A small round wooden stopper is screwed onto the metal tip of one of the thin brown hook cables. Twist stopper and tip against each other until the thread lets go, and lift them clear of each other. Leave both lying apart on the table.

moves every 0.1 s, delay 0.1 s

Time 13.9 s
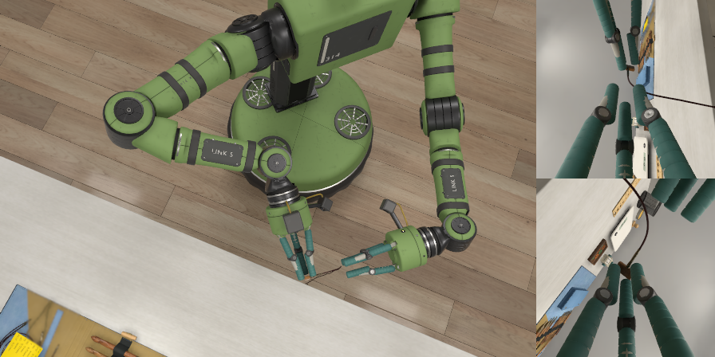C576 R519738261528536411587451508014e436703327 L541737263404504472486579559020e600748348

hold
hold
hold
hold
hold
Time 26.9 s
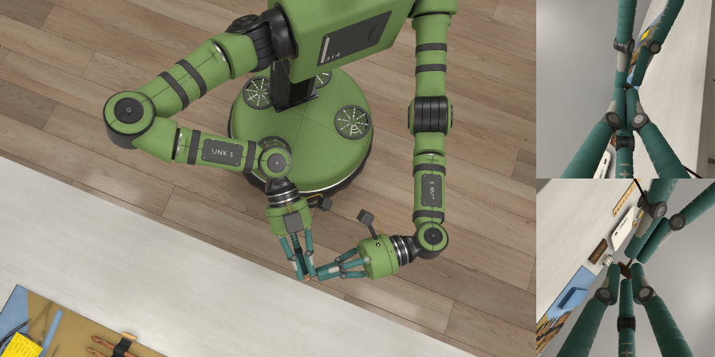C576 R518738261528536411587451507014e436703327 L527739260404503472478551583002e590741345

hold
hold
hold
hold
hold
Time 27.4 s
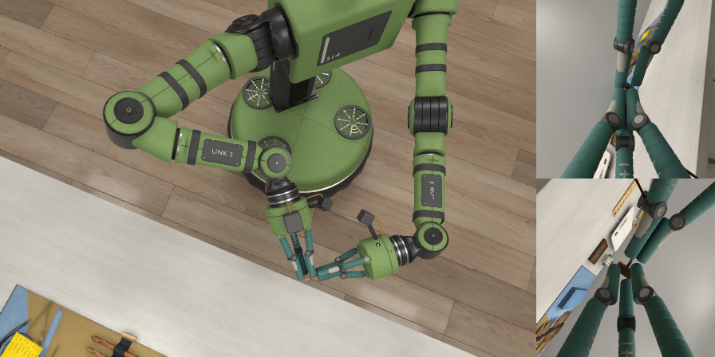C576 R518738261528536411587451508014e436703327 L527739260404503472478551583002e590741345

hold
hold
hold
hold
hold
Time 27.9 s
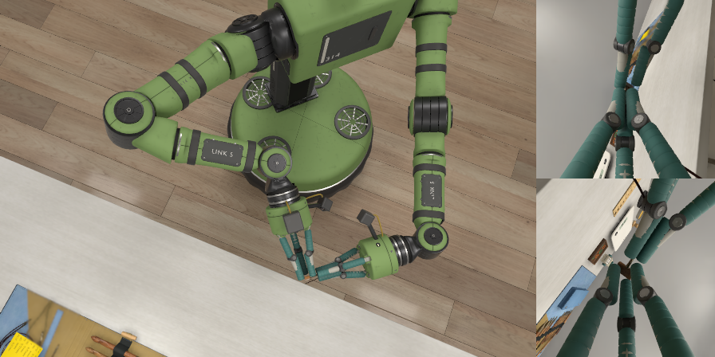C576 R518738261528536411587451507014e436703327 L527739260404503472478551583002e590741345

hold
hold
hold
hold
hold
